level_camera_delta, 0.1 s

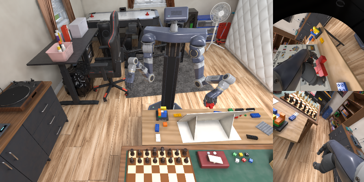R -86 859 1081, 0 100 1, -30 0 -95, 16, tips 15 25 124, 15 69 125, 7 43 74, -10 40 66, -21 39 60. L 539 904 888, 3 96 -26, 99 0 12, 41, tips 15 -8 124, 15 -84 125, 6 -45 62, -10 -43 56, -22 -42 51. Base. Camera 1021, -3 64 77, 100 5 0

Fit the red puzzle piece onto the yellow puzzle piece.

R500500500500500500501t500500500i500500500m500500500l500500500 L446498513500507501485t501488500i501512500m500500500r500500500l500500500 B500500500
